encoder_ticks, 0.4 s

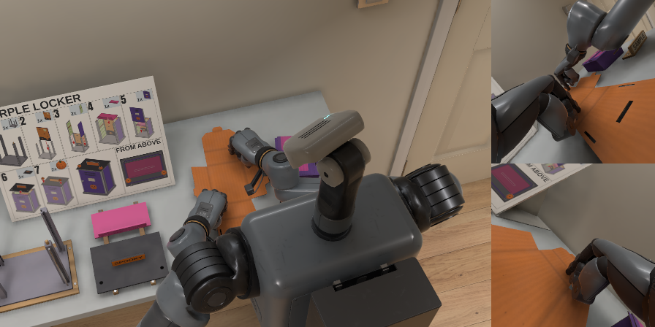R joints 22 31 -63 93 -33 -43 80, 572 -10 13, 46 8 -89, 85 27 46, 0, tips 23 44 81, 24 54 126, 6 44 75, -13 40 67. L joints -15 46 -43 118 -20 -14 45, 419 86 12, 37 -28 -88, -71 53 -47, 0, tips 24 -43 81, 24 -50 125, 6 -44 75, -13 -41 67. Torso joints 682. Camera -444 333 1526, 53 -19 -83, -35 -94 0
2293,2404,1336,3105,1667,1554,2962,0,23,44,81,24,54,126,6,44,75,-13,40,67,1878,2569,1559,3394,1820,1892,2556,0,24,-43,81,24,-50,125,6,-44,75,-13,-41,67,682

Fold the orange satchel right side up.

2246,2387,1356,3124,1630,1472,3016,0,23,45,81,23,45,124,6,44,75,-13,40,66,1988,2704,1497,3361,1912,2006,2569,0,23,-45,81,24,-46,123,6,-44,75,-13,-41,67,682
